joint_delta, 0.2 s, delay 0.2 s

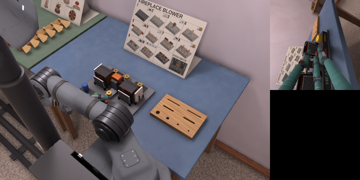R joints -64 -32 77 74 -82 124 -32, 284 367 61, 69 -68 -22, -69 -54 -48, 29. Torso joints 686. Base. Camera -145 -197 940, 49 43 -76, 63 -78 -3

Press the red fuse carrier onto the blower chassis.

R494505480510492514486503 B500500500
